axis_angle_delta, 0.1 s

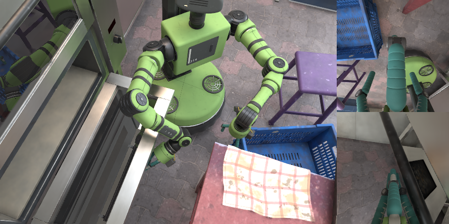R 460 -455 489, 9 -87 -48, -34 -49 81, 2. L 513 -28 513, 0 0 -100, 0 -100 0, 102. Camera 751 -488 1639, -39 20 -90, 44 90 1

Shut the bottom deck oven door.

right position: -0.2 -0.2 0.0; rotation: -0.31 0.31 -0.90 0.1; gripper: 0.0
left position: 0.0 0.0 0.0
